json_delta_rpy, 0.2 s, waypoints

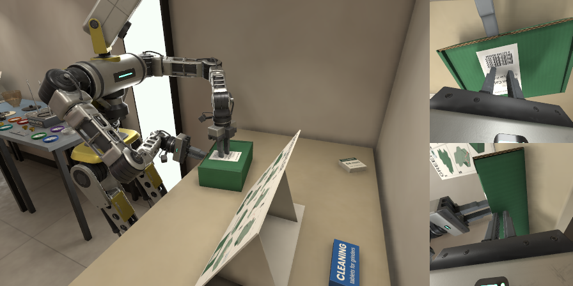R 375 47 70, 96 4 -27, -27 -1 -96, 10. L 461 50 96, 2 0 -100, 39 92 1, 24. Base. Camera 725 -754 548, -31 84 -43, 94 33 -4

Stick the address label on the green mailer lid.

{"right": {"position": {"x": 3.5, "y": -0.6, "z": -1.4}, "rotation": {"roll": -0.1, "pitch": 0.5, "yaw": -0.1}}, "left": {"position": {"x": -20.5, "y": 0.4, "z": -4.0}, "rotation": {"roll": 0.0, "pitch": 1.2, "yaw": 0.1}}}
